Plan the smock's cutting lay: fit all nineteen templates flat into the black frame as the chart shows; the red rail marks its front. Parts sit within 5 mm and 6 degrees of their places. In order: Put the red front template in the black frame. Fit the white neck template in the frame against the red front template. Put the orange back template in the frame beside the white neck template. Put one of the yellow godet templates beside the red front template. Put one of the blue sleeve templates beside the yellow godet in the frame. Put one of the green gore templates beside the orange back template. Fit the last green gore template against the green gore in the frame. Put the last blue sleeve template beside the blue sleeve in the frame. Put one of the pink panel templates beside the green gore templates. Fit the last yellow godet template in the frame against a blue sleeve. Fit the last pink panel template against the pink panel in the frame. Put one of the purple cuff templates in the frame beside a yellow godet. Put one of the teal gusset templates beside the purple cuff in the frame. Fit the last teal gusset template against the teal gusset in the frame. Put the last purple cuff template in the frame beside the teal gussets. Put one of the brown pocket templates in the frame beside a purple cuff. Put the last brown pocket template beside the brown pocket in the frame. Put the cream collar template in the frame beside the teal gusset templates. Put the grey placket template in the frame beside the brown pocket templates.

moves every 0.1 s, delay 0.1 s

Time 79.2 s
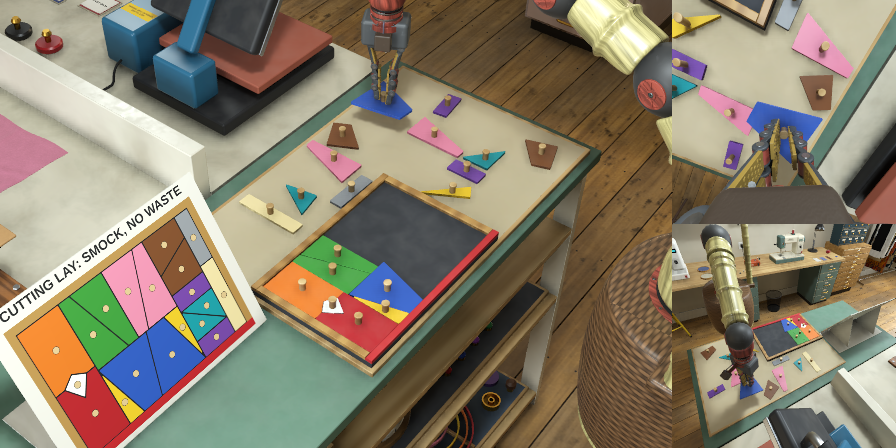C544 R520811673500600502403499523012e586704598

R507498457499532499500
R508498457499535500500
R507498456499536500500
R507498457499537500500
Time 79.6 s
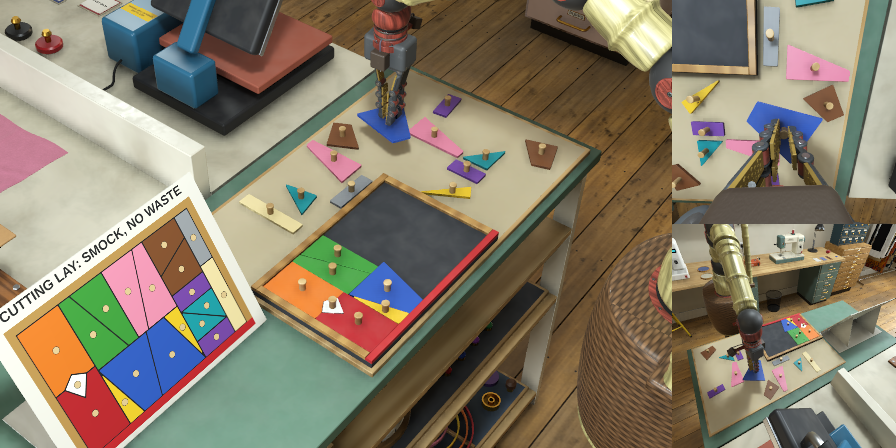C544 R522811655501600502422500562012e588694588

R507498457499537499500
R507498458499537500500
R507498458499537500500
R508498458499537500500
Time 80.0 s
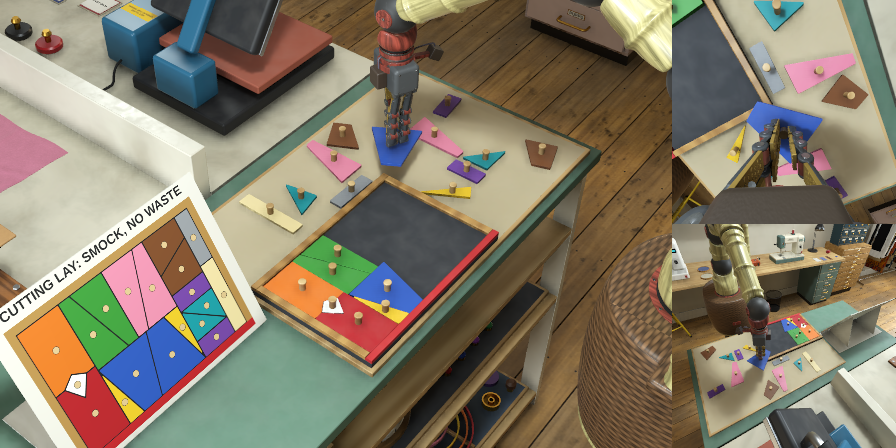C544 R523811638501600501464500593012e591687578

R508498457499537500500
R507498457499537500500
R507498457499537500500
R507498458499537500500
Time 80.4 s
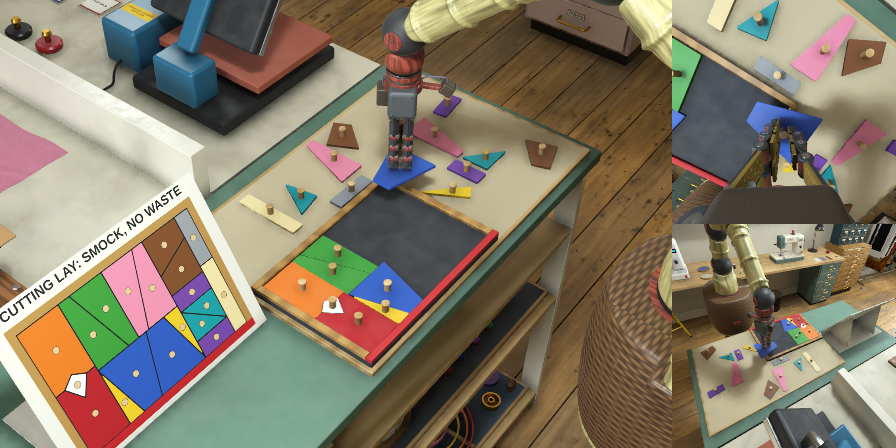C544 R526811620500600500516500599012e594681569

R508498458499537500500
R508498458499537500500
R507498457499537500500
R507498457499536500500
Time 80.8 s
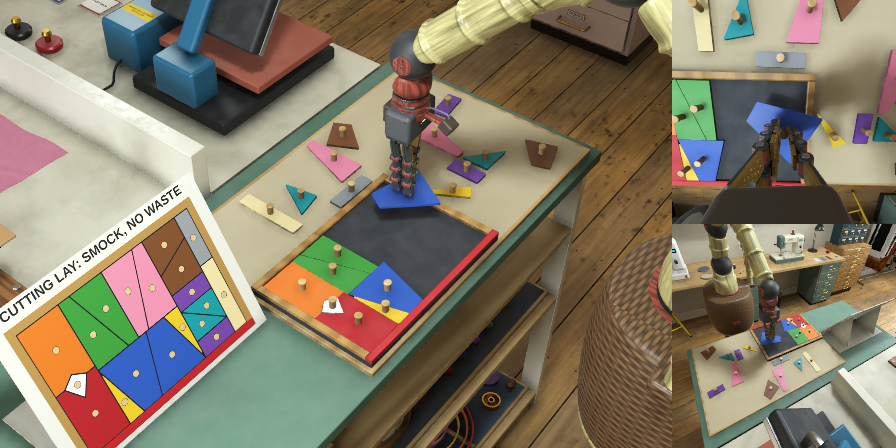C544 R528811602500600500563500577012e598676560

R507498457499536500500
R507498458499537500500
R507499459499535500500
R507500460499531500500
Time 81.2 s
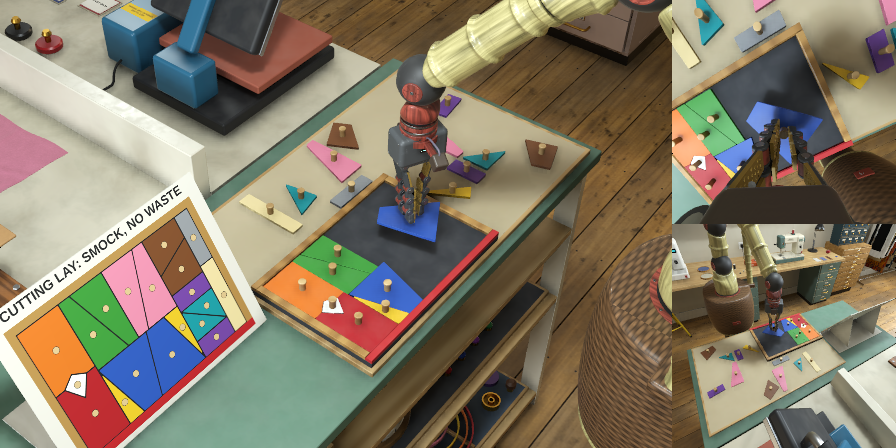C544 R529811584499600500594501535012e601673551

R507503464499526500500
R506506469499521500500
R505508479499514500500
R503507487500508501500
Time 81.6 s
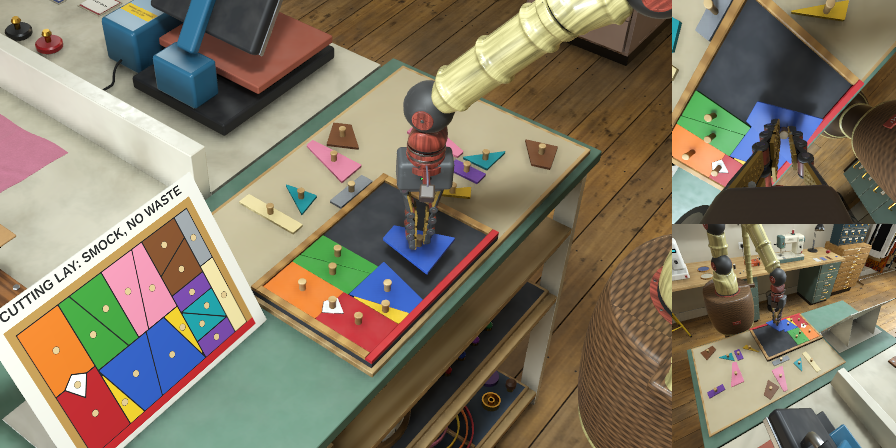C544 R531812569499600500600501498012e603671545

R502505495500504501500
R502501498
hold
hold
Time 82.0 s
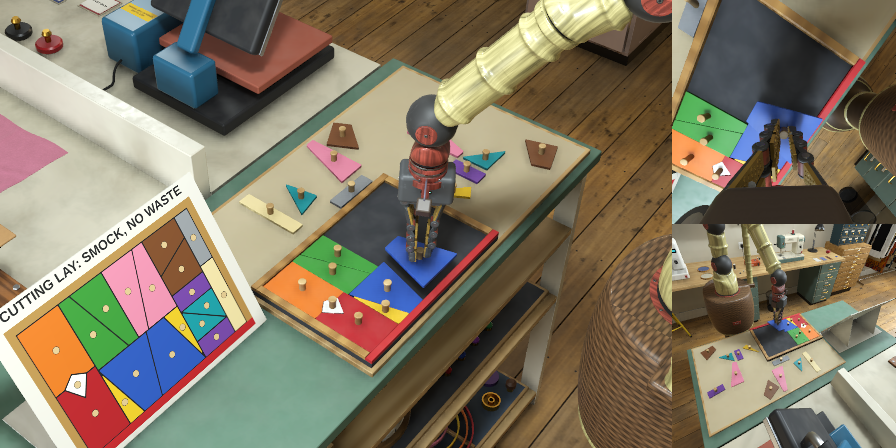C544 R531815566498600500599502490012e603672544

R501505500500499499500
R501512500
R501515500
R501511500
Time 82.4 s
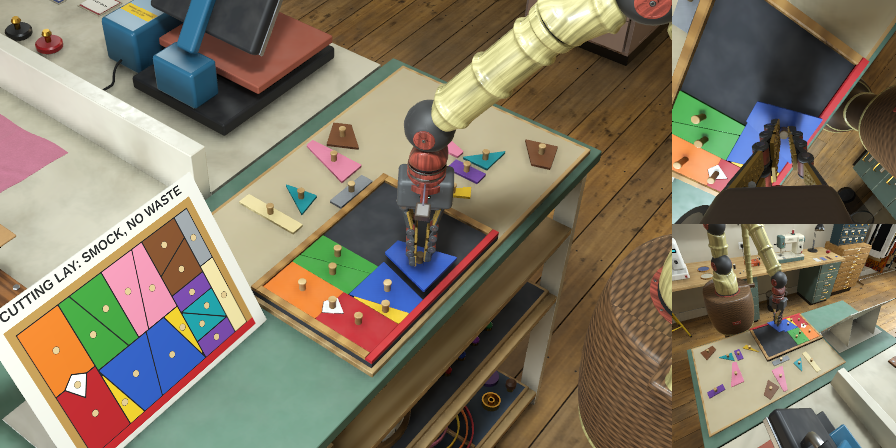C544 R531819566499600500600501491012e600673544

R502506500
R502503500
R502501498
R502500497
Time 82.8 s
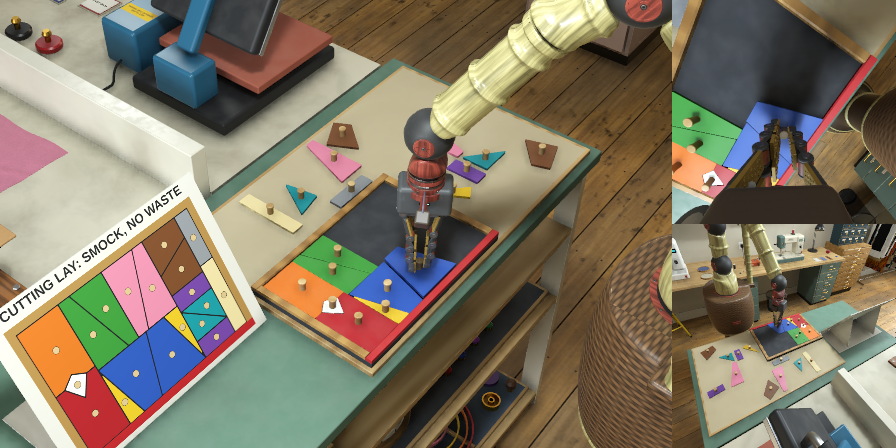C544 R531822566499600500600501491012e598675545

R501500497
R502501499
hold
hold
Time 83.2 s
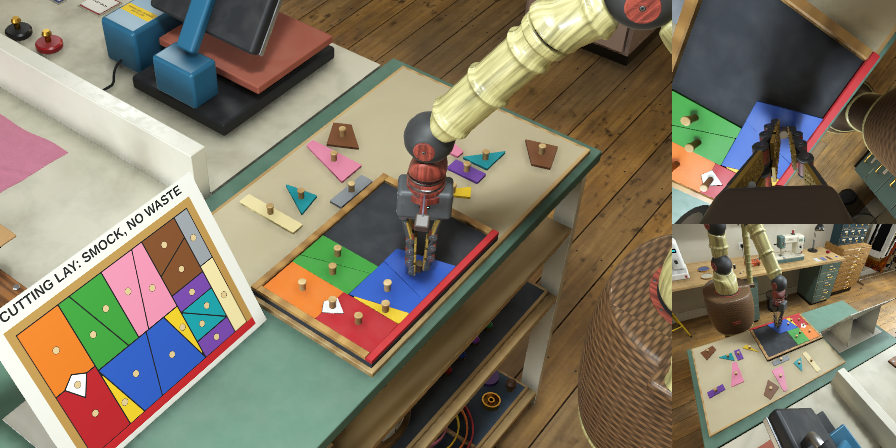C544 R531823565499600500600501491012e598675545

hold
R502499499500500500513
hold
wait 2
R502498500
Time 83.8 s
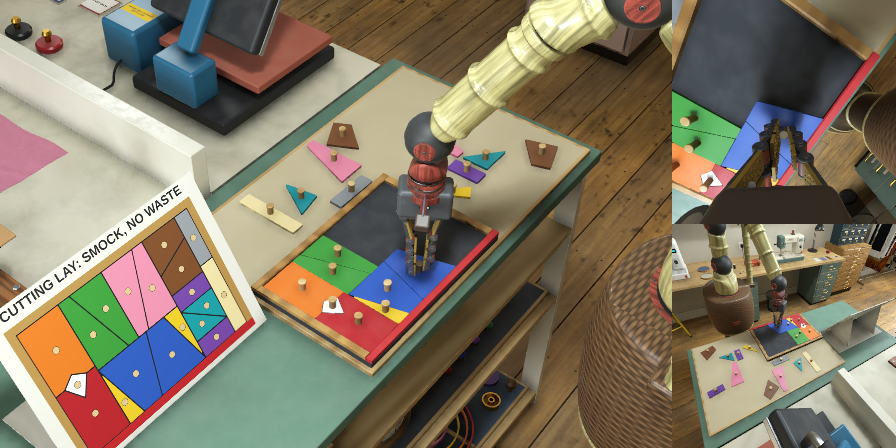C544 R531823565499600500600501490014e598675545

hold
hold
hold
R501492502
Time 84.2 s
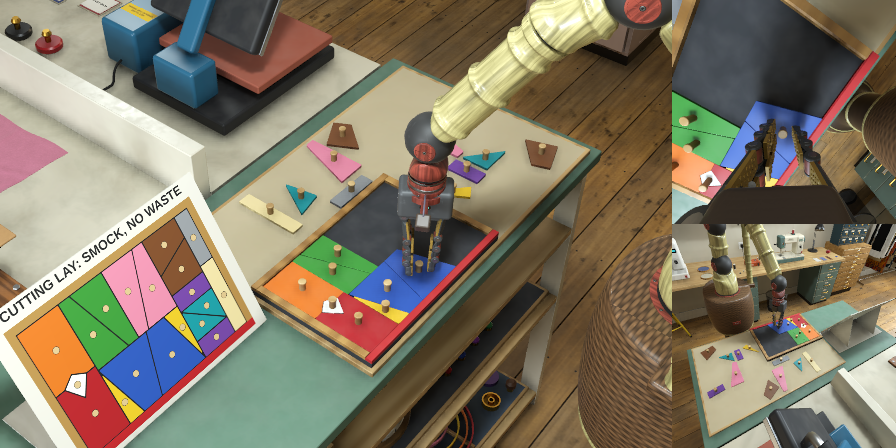C544 R531823565499600500600501491025e598675545

R502480506
R503474519
R506478537
R507488552
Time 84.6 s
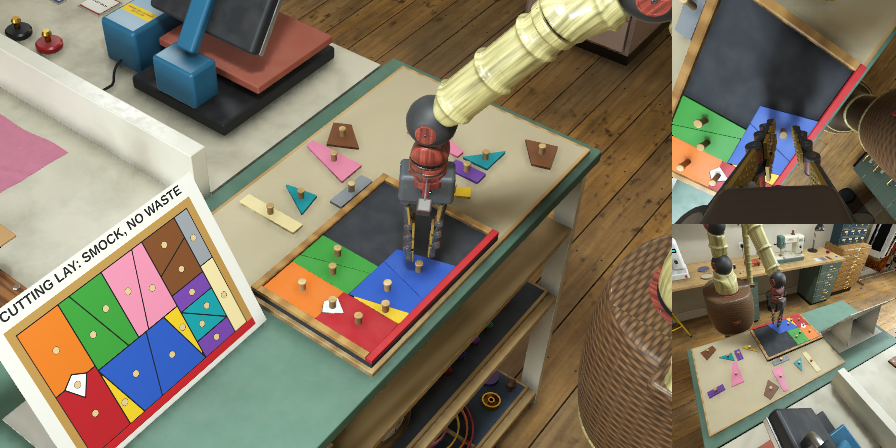C544 R532816570499600500600501491025e602673545

R508495558
R508498559
R508499558
R508498558
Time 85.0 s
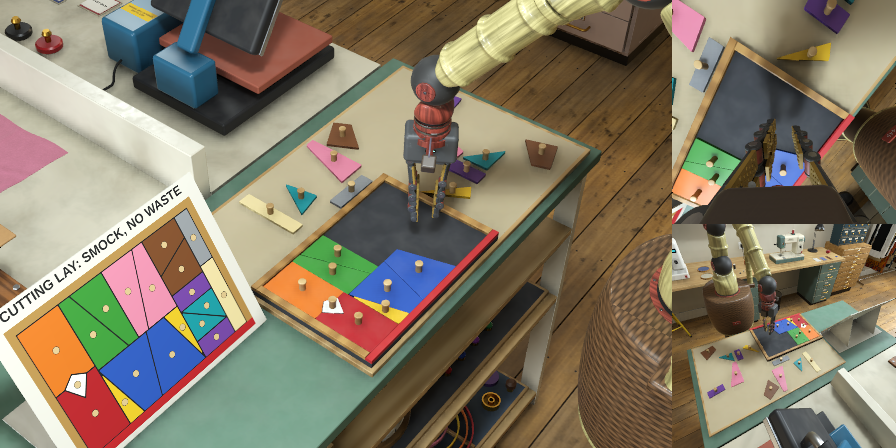C544 R535814593499600499600501491025e603673554

R509499558
R508499558
R508499558
R508499559
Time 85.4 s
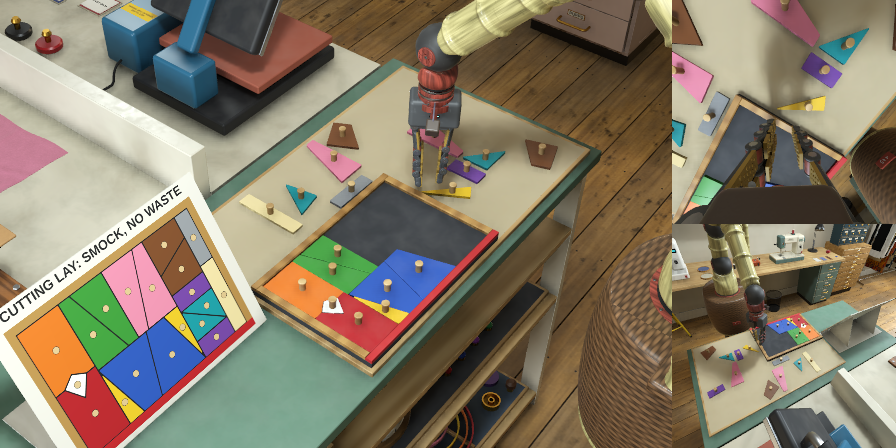C544 R539814617499600499600501491025e602677566

R509499559
R508499559
R508499558
R508501556
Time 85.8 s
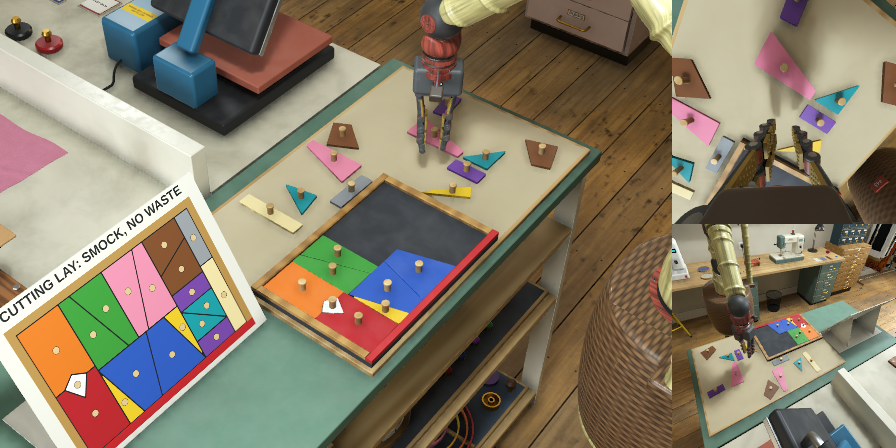C544 R543814641499600499600501491025e601682578

R508504553502500500500
R506510544
R504514530
R502513515
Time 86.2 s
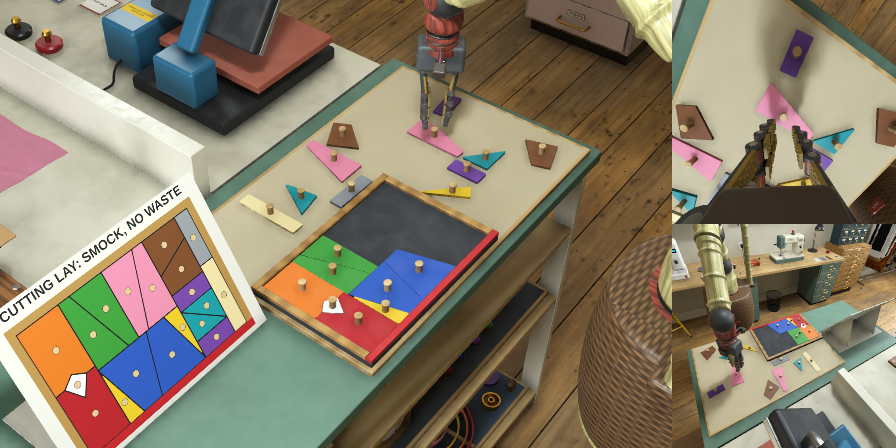C544 R546817661499600499600501491025e600690590

R502506505
hold
hold
hold
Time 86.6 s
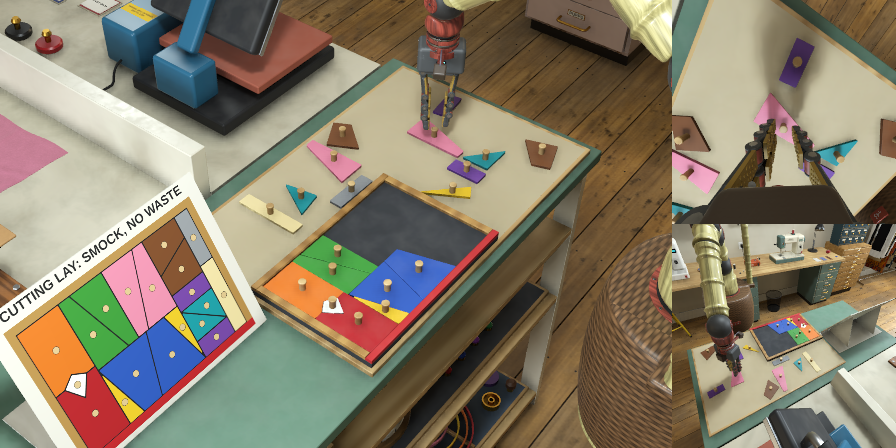C544 R546820664499600500600501490025e599693593

R500499499
hold
R499499499
hold
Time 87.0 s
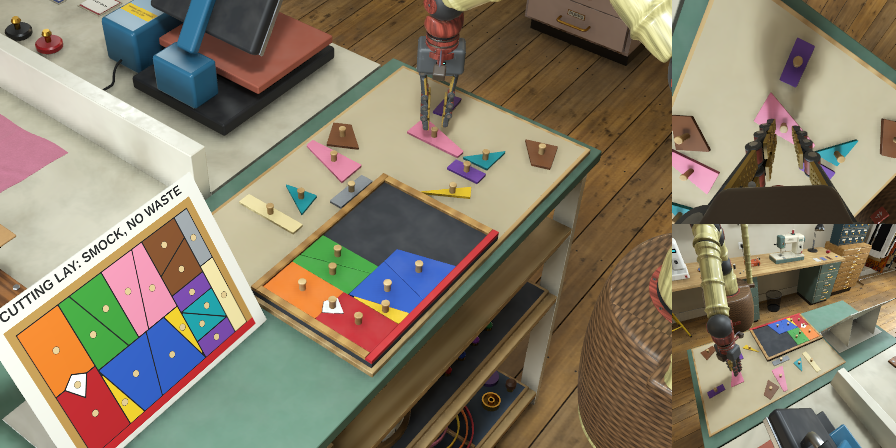C544 R546820664499600501600501490025e599693593

hold
hold
R502505499
R502512499
R502514499
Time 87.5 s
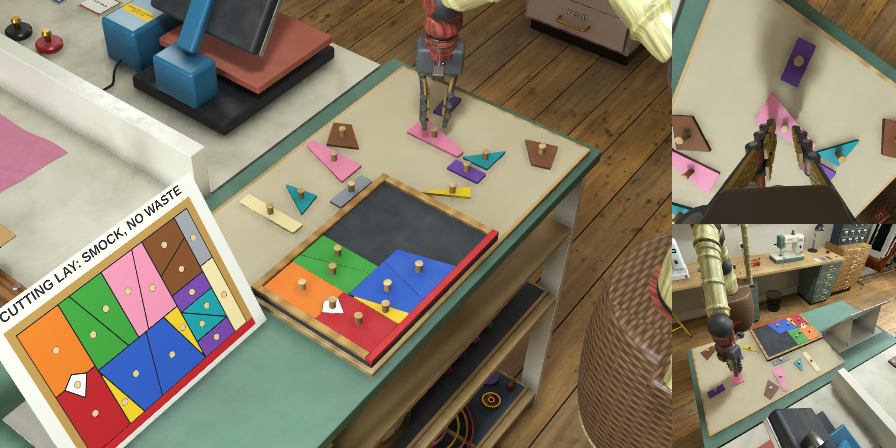C544 R546821664499600501600501490025e599693593

R501510500
R501504499
R501500499
hold
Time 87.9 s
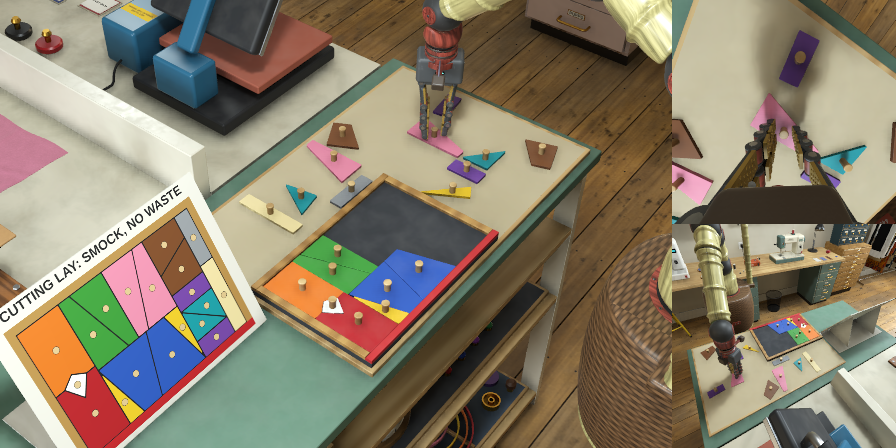C544 R546826664500600500600501490025e598696595

R501498499500500500475
hold
hold
hold
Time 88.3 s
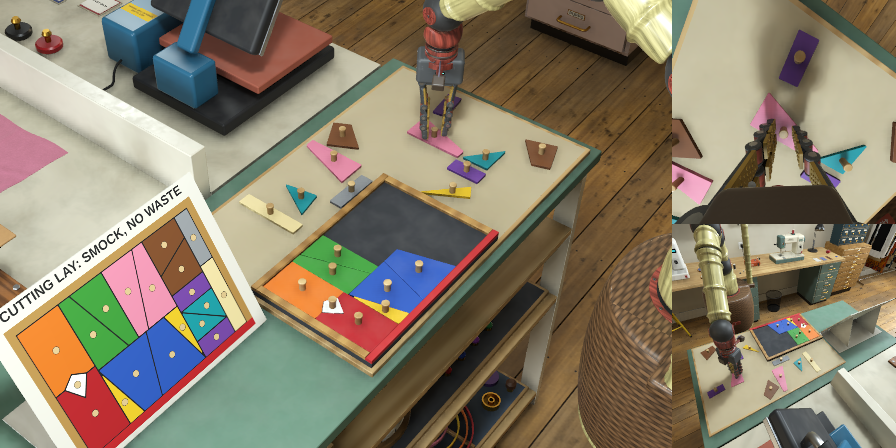C544 R546826664499600500600501490025e598696595

hold
hold
hold
hold
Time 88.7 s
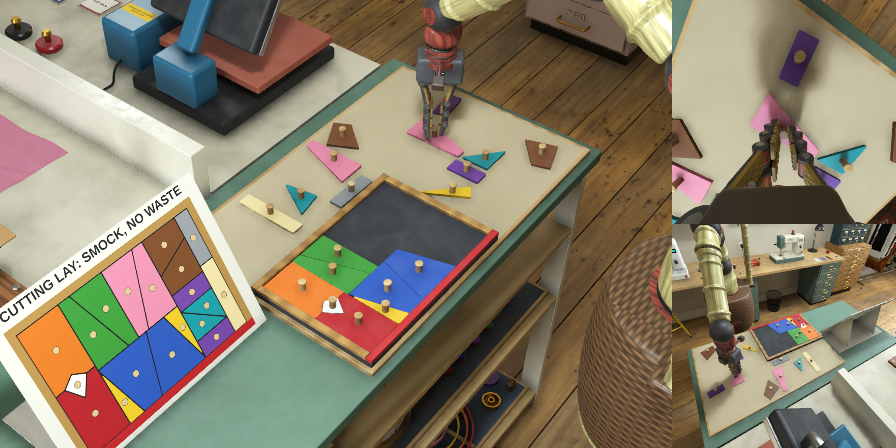C544 R546826664499600500600501490012e598696595

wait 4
R501498500
hold
hold
R501498499
hold
R501496499
R501485499
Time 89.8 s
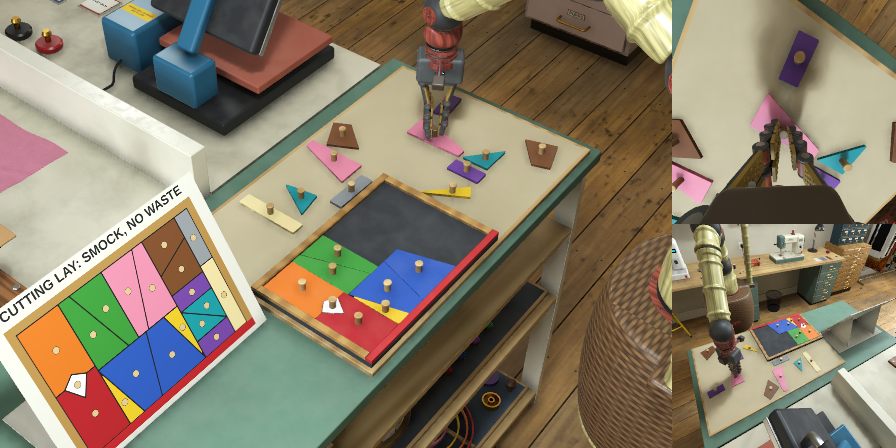C544 R546826664499600500600501490012e598696595

R500472497
R494464487
R487466473
R480476460
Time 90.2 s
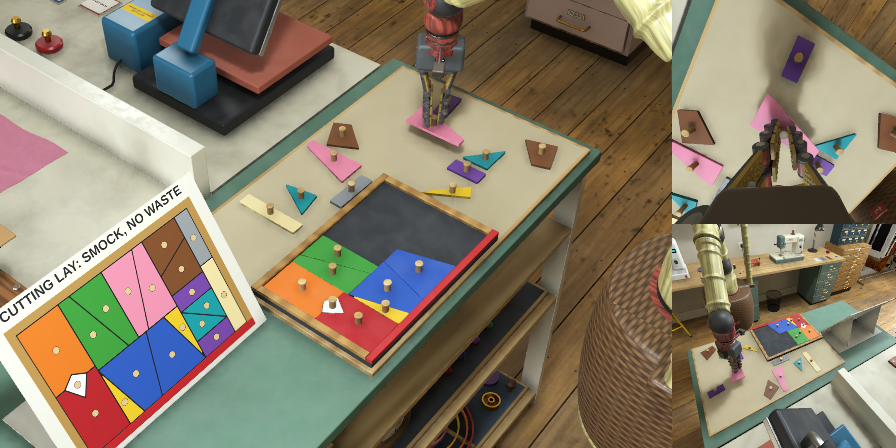C544 R545815661499600501600501490012e600691591

R476488453
R475496450
R475498450
R475498450499501500500
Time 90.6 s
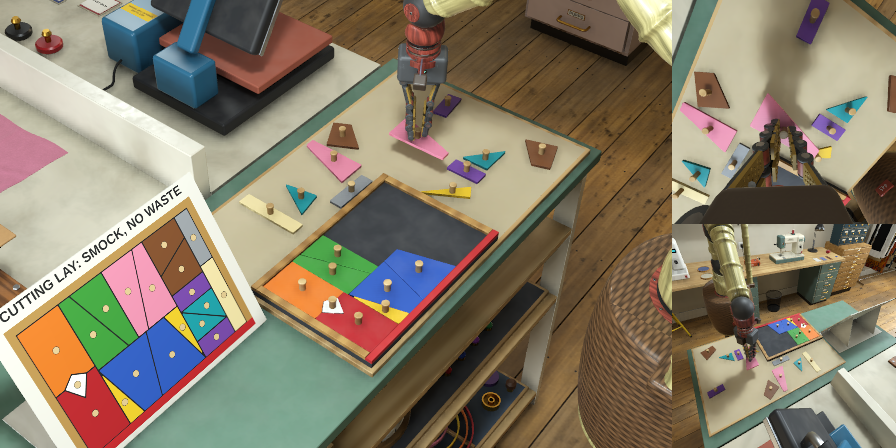C544 R534811642500600501600500490012e597685581

R476498450
R476499450
R476499450
R476498450
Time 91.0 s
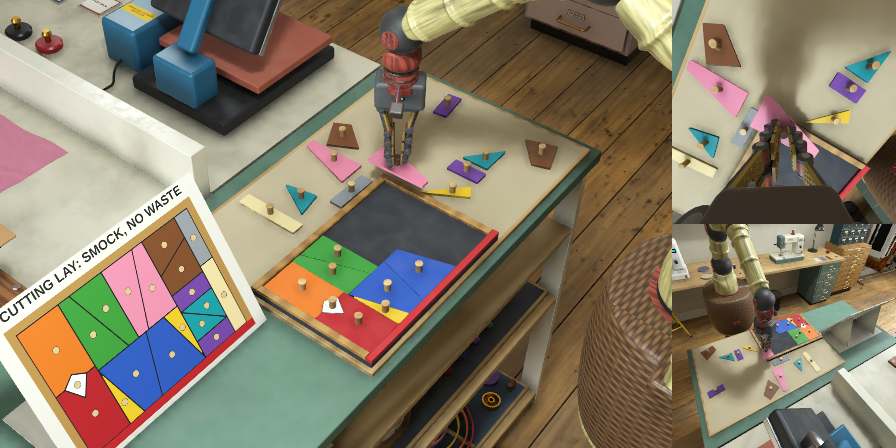C544 R523811622500600501599500490012e593683571

R476498450
R476498451499501501500
R476499451
R477501454
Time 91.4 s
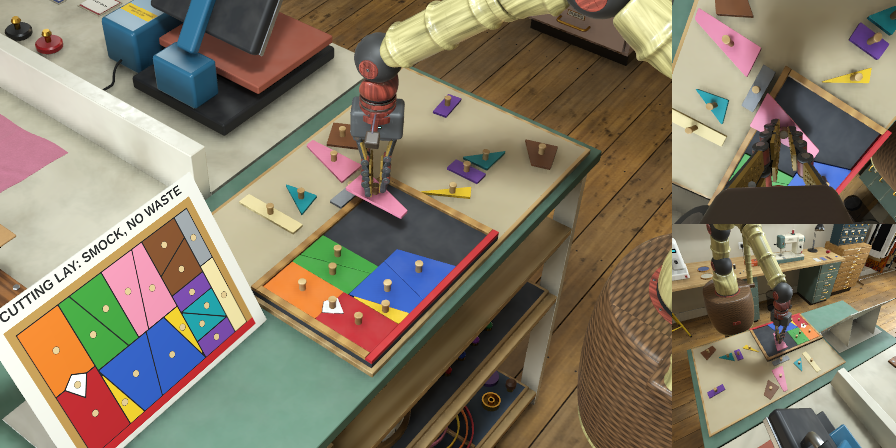C544 R512811601500600501599500489012e588682562

R480504458
R485508469
R491509480
R497506492
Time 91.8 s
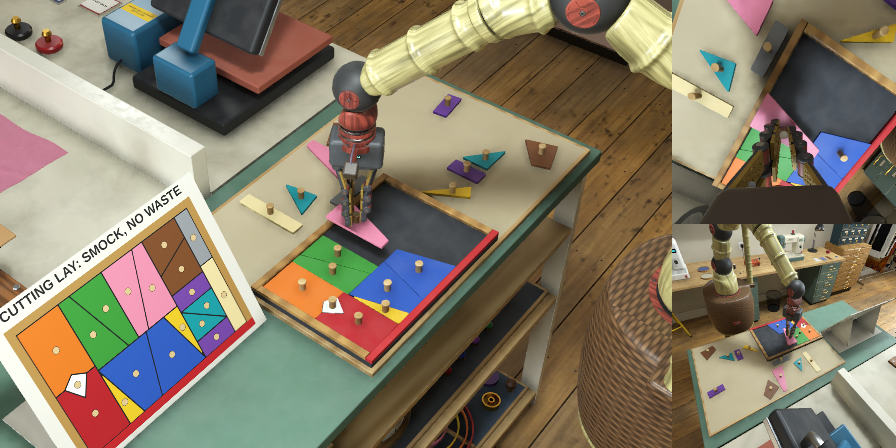C544 R503814586500600501599500489012e583683555

hold
R502498500
hold
R501499499
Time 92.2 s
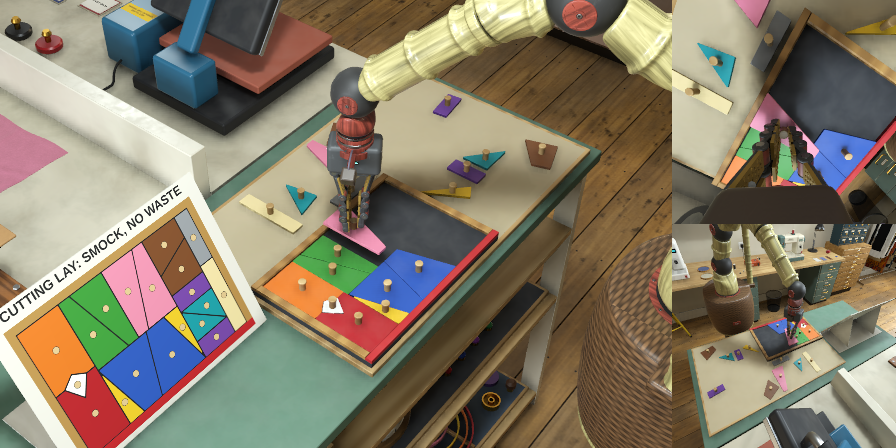C544 R502815585499600500599501489012e582684554

R501505500
R501512501
R502514501
R502511500
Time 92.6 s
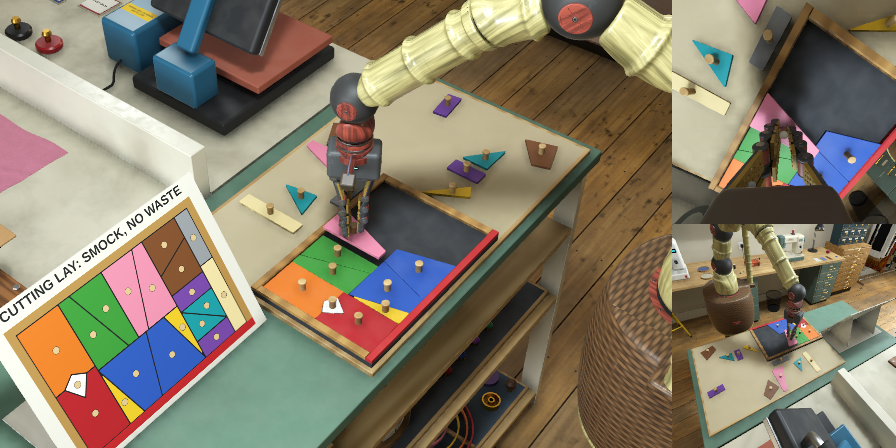C544 R502819585500600500599500489012e581686555

R502506500500501501500
R502503499
R502500499
R502499498
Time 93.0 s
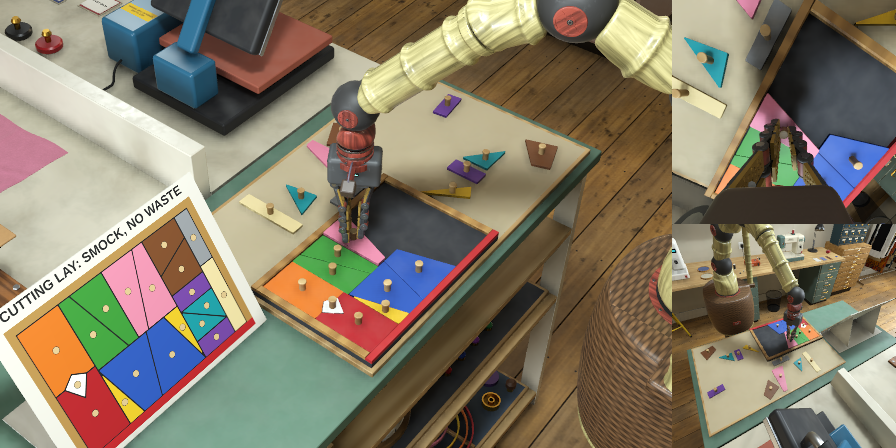C544 R502822585499600500599501488012e580687555

R502500498
R501501499
R502501500
hold
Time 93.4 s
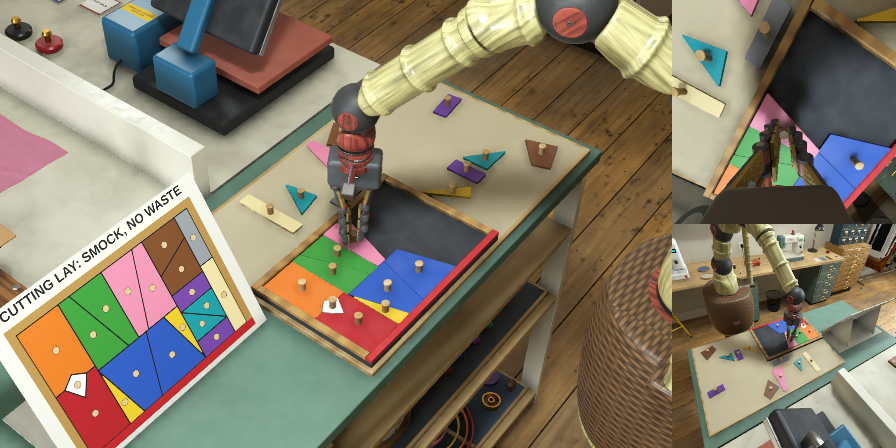C544 R502823584499600500599501488012e579687555

hold
hold
hold
R501498500500499500513
hold
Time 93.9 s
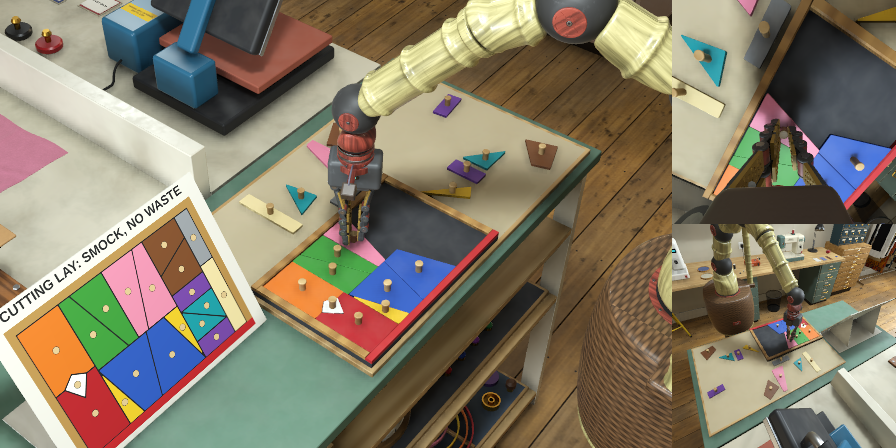C544 R502823584499600500599501488012e579687555

hold
hold
hold
hold
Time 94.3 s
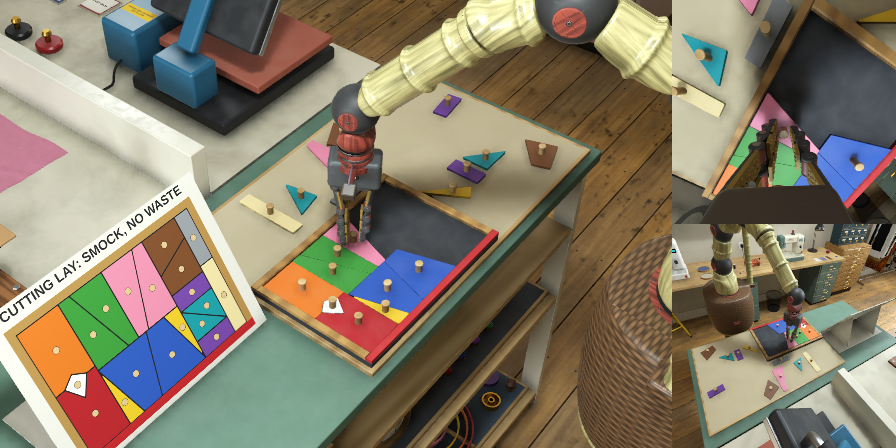C544 R502823584499600500599501489023e579687555

R502496500
R504486502
R509476505
R522474516500499500500
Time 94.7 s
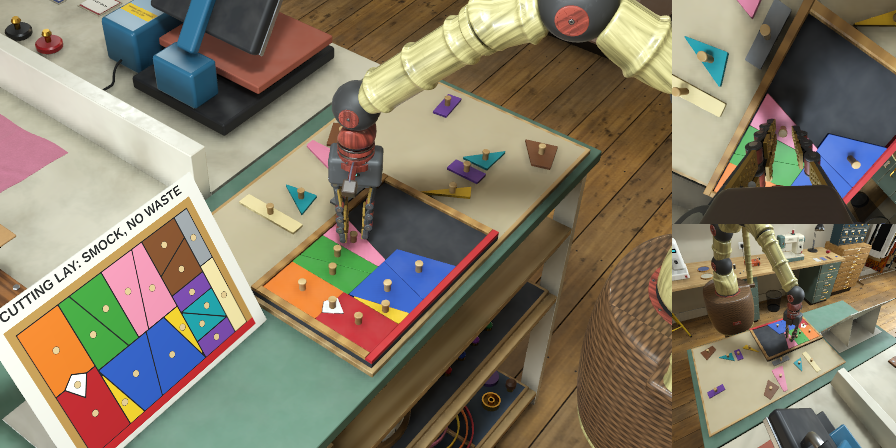C544 R503820585499600500599501489025e580687555

R536482527500498500500
R544491534499496500500
R545496535500496499500
R545498535500495499500
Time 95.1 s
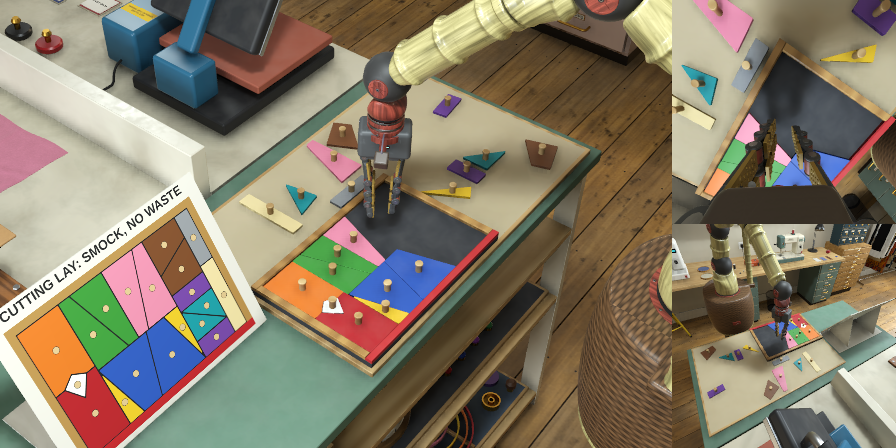C544 R518814595498600499600502493025e590680558

R546498535501495499500
R547498535501495499500
R546499535501495499500
R544503533500495499500
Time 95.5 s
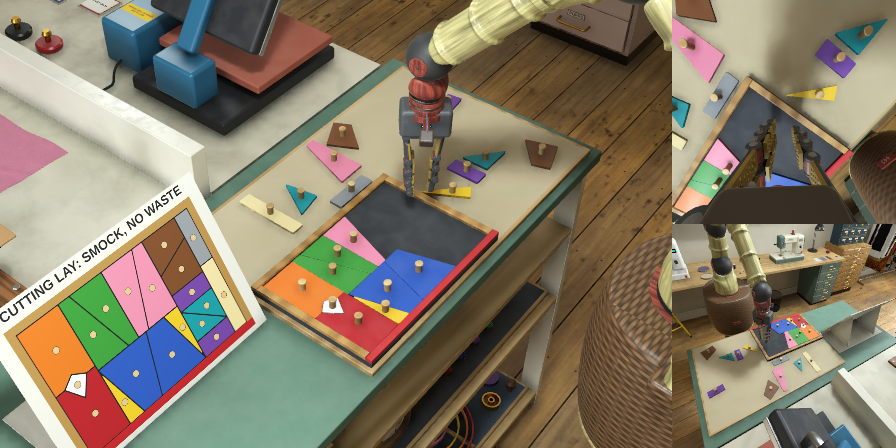C544 R536814609499600500600501499025e600676562

R539507530500496499500
R529512521501497499500
R518514513501498499500
R508510505
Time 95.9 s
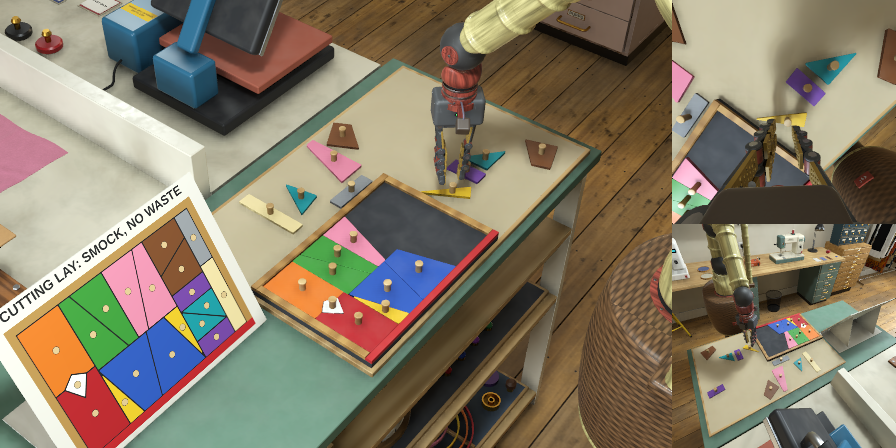C544 R551818619499600499600501505025e606676568

R503503502501499500500
hold
hold
hold
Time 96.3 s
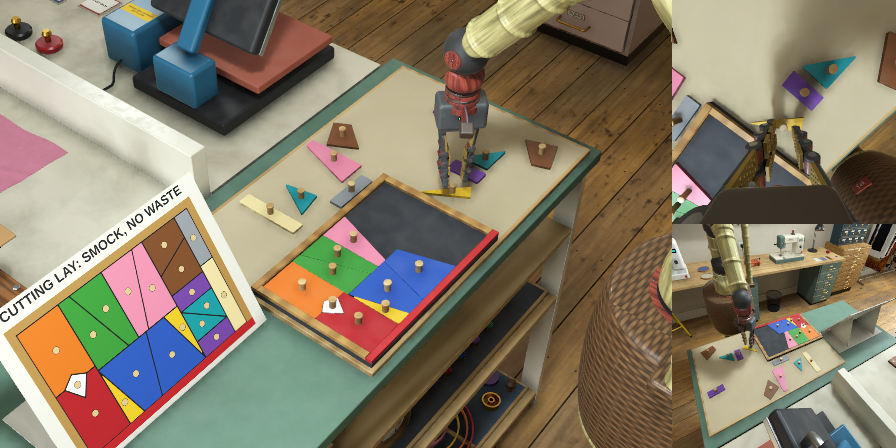C544 R552820620500600500600500506025e606677569

hold
R501499501
hold
hold
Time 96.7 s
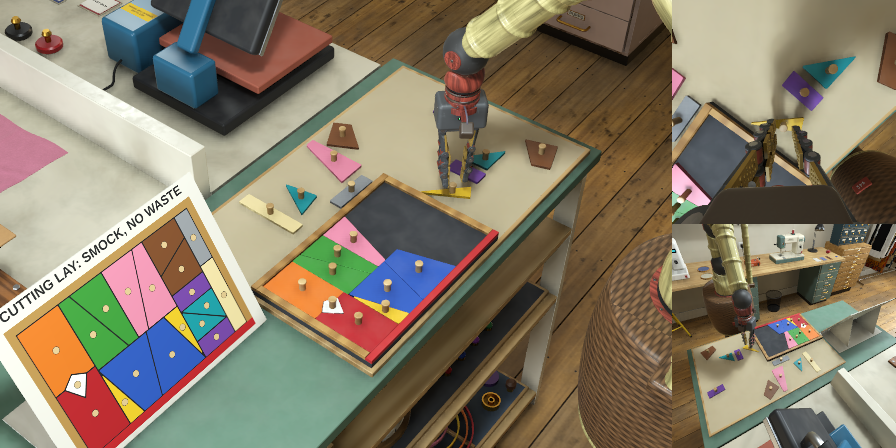C544 R552820620500600500600500506025e606677569

hold
R501506500
R501512501
R501514501
R500510501
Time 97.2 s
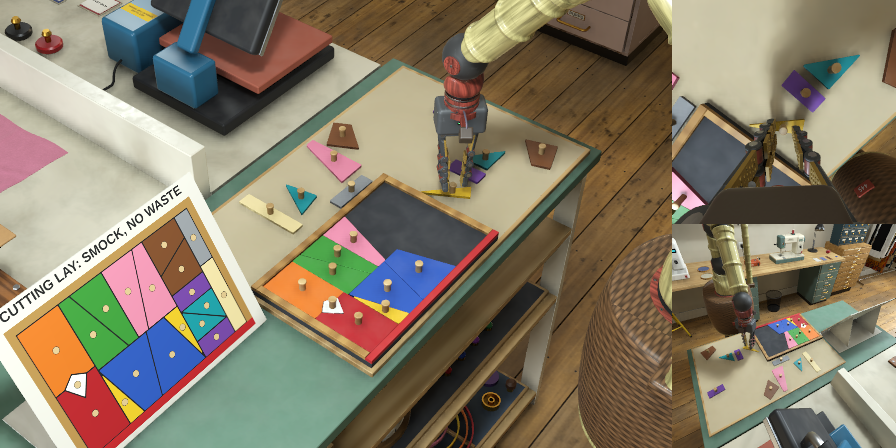C544 R552823621500600500600500506025e604679570

R502505499
R502501499
hold
R501499500500501500475
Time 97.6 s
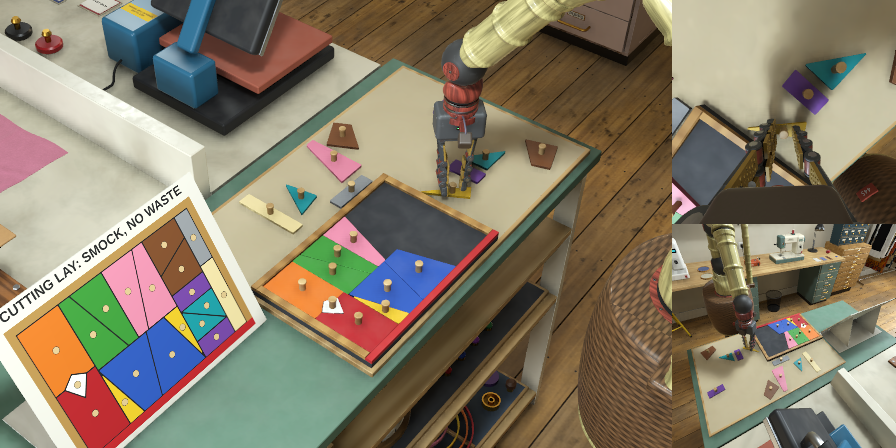C544 R552826621500600500600500506025e603680571

hold
hold
R502498500
hold
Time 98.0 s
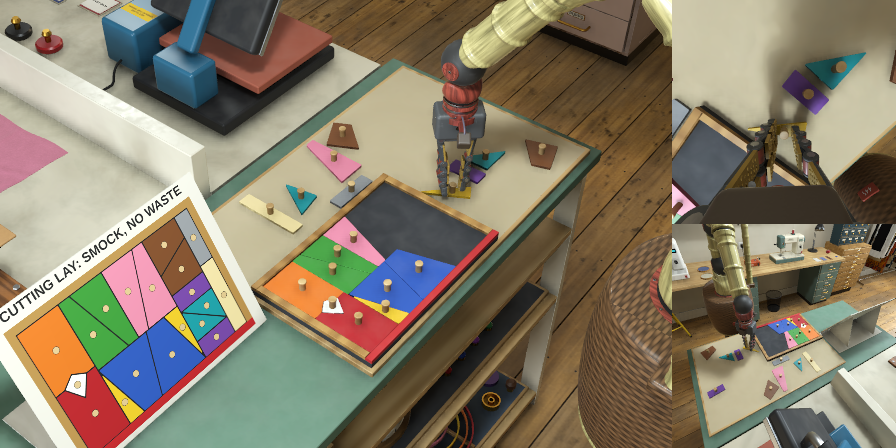C544 R551826621500600500600500505019e603680571

hold
hold
hold
hold
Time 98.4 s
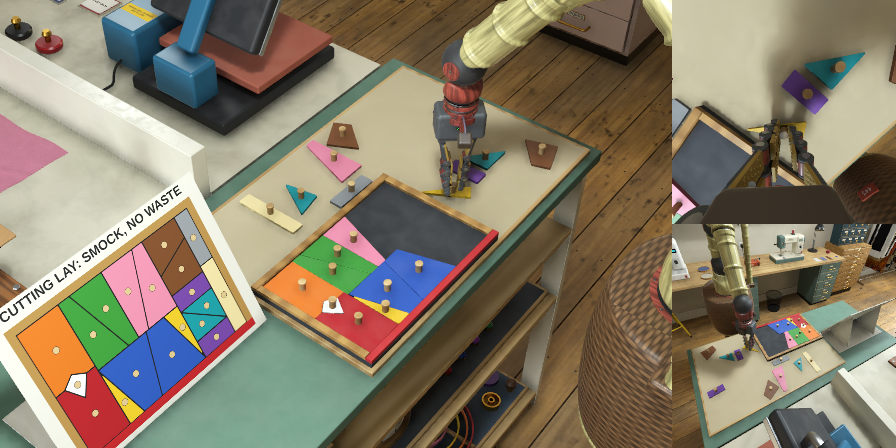C544 R552826621500600500600500505013e603680571

hold
R501484500
R501470499
R499464496500498501500
R498470490500495500500
